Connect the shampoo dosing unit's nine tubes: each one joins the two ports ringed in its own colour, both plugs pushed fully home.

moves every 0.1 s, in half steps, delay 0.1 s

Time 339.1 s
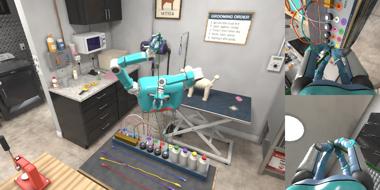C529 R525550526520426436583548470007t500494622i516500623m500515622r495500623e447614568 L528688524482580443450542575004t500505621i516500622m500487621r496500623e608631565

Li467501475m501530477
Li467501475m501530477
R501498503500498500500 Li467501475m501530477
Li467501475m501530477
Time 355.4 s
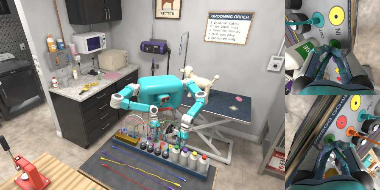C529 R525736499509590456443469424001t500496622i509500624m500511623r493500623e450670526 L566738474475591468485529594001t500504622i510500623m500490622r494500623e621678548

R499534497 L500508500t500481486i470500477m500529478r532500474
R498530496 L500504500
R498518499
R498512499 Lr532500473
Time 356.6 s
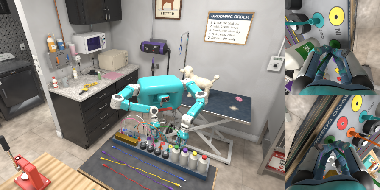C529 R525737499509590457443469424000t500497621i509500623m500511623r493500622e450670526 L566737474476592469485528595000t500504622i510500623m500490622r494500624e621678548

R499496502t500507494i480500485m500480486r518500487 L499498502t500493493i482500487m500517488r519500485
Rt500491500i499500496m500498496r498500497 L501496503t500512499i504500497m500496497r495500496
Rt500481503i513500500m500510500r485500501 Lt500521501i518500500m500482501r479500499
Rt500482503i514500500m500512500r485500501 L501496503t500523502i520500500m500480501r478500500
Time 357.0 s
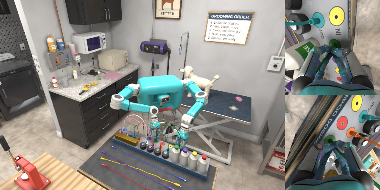C529 R525737499509590458443469424006t500493620i510500623m500512622r492500621e450670526 L566738473476592470485527595007t500509620i512500622m500488621r493500621e621677548

Ri515500500m500513501r487500502 Li518500502m500482502r481500502
R499496504i507500501m500507501 Li508500501m500492501
R499496504m500502501 L501496503
R497490515i499500500 L507490512m500501500
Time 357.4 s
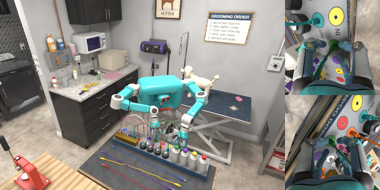C529 R525737499509590457443469424033t500478623i524500623m500524623r478500623e450670526 L566737474476592470485527595045t500528623i529500623m500470623r472500623e621677548

R493480529499500502500i499500500 L516480523i499500500m500501500
R490466548497498505500m500499500e496470507 L528468538
R486458565495496511500 L535460552499502502500
R483448577495496518500 L538454566496504502500
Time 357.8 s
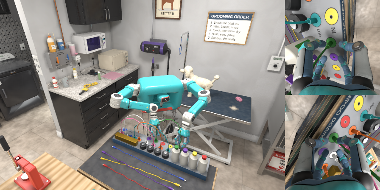C529 R523731507507590456445466423032t500478623i523500623m500523624r478500623e450664527 L571732479476592469486528595044t500529623i529500623m500471623r472500623e633671551

R479440582493494522500 L537448575496504502500e579446540
R474434579493494524500 L523440578498504503500
R470428571495496526500 L509432578497506505500
R457426558497496529500 L501428575497508505500
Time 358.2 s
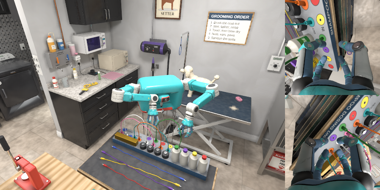C529 R518718524494587452455454423032t500478623i523500623m500523623r478500623e454652529 L577721495472590467488530594044t500529623i529500623m500471623r471500623e648660560

R443428546501496532500 L498426573497508505500
R426436528509498530500 L496426572497506505500
R414446510517500528500 L495426573495506504500
R407458496522502524500e416490548 L496428572495508504500
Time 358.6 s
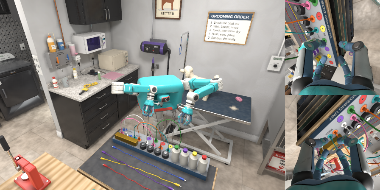C529 R504703532476586455468449420032t500478623i523500623m500523623r478500623e446643537 L577705511467588466491533594044t500529623i529500623m500471623r471500623e656651570

R405466485527502518500 L497428567497508505500
R402474478527500513500 L496436560497506505500e520468539
R401480473528500509500 L495444554498504503500
R400486470529500507500 L496454546498504503500
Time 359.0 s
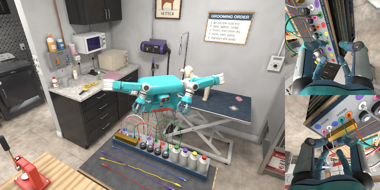C529 R482697529465590473473463411032t500478623i523500623m500523623r478500623e426646550 L576690525462586464495536593044t500529623i529500623m500471623r471500623e661644578

R402490467527500506500 L499462535498504503500
R402496464528498504500 L501470527
R403502465528498504500 L498480521500502500500
R402508467529498503500 L498488511
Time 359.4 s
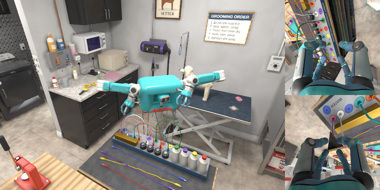C529 R460696522462592493474483405032t500478623i523500623m500523623r478500623e415652560 L576683532460584464496538593044t500529623i529500623m500471623r471500623e663642582

R403516465529496503500
R406526464531496501500
R409534467531496501500e496512499
R414546470531496501500
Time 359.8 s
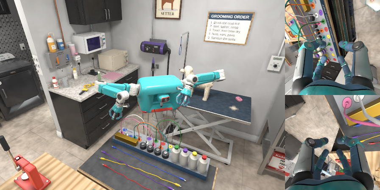C529 R438701515462591515476506403032t500478623i523500623m500523623r478500623e412656562 L576682533460584464496538593044t500529623i529500623m500471623r471500623e663642582

R424554474532496499500
R437562483529494500500
R454564489524494499500
R470556495520496499500
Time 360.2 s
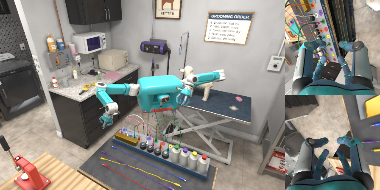C529 R422714510461586534479528406032t500478623i523500623m500523623r478500623e413661557 L576682533460584464496537593044t500529623i529500623m500471623r471500623e663642582

R481548500514498500500
R489538502510498499500
R493526503506498499500
R499512502
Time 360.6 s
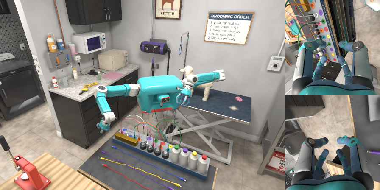C529 R418724510462582543481538410032t500478623i523500623m500523623r478500623e414665554 L576682533460584464496537593044t500529623i529500623m500471623r471500623e663642582

R501502503500500500500
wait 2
R500496500
hold
B502500504
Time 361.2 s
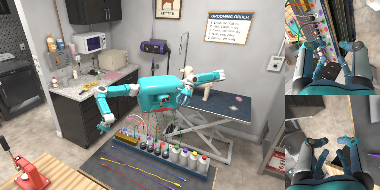C529 R418725510462582543481539410032t500478623i523500623m500523623r478500623e414665553 L576682533460584464496537593044t500529623i529500623m500471623r471500623e663642582

B509500517
B519501535
R505500496 L505500496 B527502551
R507498493 B532502561
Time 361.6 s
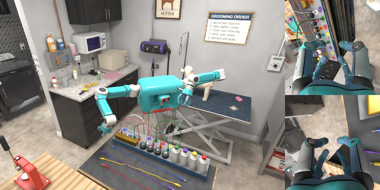C529 R427725497459582540487538409032t500478623i523500623m500523623r478500623e423665535 L583682530463584461490538592044t500529623i529500623m500471623r471500623e667642586

B534503563
B534505556
B530506542
R499498502 B523508524
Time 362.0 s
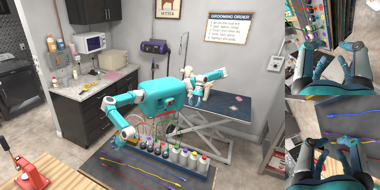C529 R460725459451582530507539408032t500478623i523500623m500523623r478500623e446665496 L604682526472584455471538588044t500529623i529500623m500471623r471500623e674642599

B513510502
R491496506 L492496504
L490494508498500499500
hold
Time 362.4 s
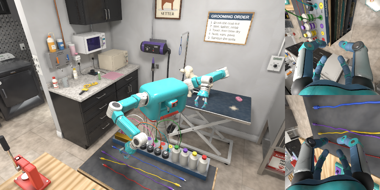C529 R465725453450582529509539408032t500478623i523500623m500523623r478500623e448665493 L608682523473585454468537587044t500529623i529500623m500471623r471500623e676642596

R504498501
L504500498
hold
hold
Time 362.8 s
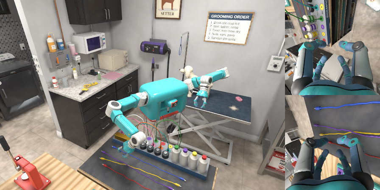C529 R465725453450582529509539408032t500478623i523500623m500523623r478500623e448665493 L608682522473584454469538587044t500529623i529500623m500471623r471500623e676642596

hold
hold
hold
R486500496502500501500 L481498500 B500500500
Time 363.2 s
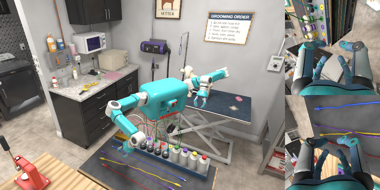C529 R465725453450582529509539408032t500478623i523500623m500523623r478500623e448665493 L608682522473584454469538587044t500529623i529500623m500471623r471500623e676642596

R470504487503498502500 L461498498497502501500
R456512476504496505500 L438498488496504502500
R441516473506496506500 L418496489496504502500
R432524472507496507500 L406496491496504502500e448474444
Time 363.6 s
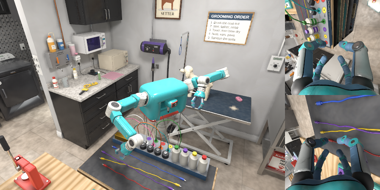C529 R458727449448580531510541409032t500478623i523500623m500523623r478500623e448667492 L598682520471583453470539587044t500529623i529500623m500471623r471500623e670639587

R432534472507496507500 L402498488496504502500e441474444
R445542478506498506500 L411498487496504502500e442480450
R458546487504498505500 L423498490496504502500e447486458
R472542496 L435496493496504502500e454488468
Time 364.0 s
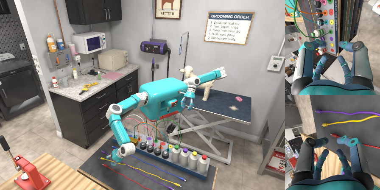C529 R444736444444575534509547412032t500478623i523500623m500523623r478500623e450673490 L578682518469582452472541587044t500529623i529500623m500471623r471500623e657634576

R483536501 L447498496
R489528502 L462498496497502501500
R493520503 L473498497
R499508502 L487496498499500502500
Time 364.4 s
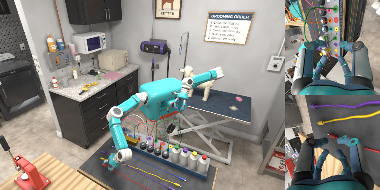C529 R441743444443575534509547412032t500478623i523500623m500523623r478500623e450676489 L567682517467580451473542587044t500529623i529500623m500471623r471500623e650633572

R501500503502500501500
hold
L501498503
R499498502
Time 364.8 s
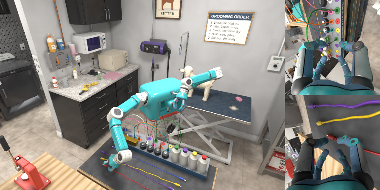C529 R441744444442574534509548413032t500478623i523500623m500523623r478500623e451676489 L566682516467580450473542587044t500529623i529500623m500471623r471500623e650633572

hold
R500498500
hold
R500498500
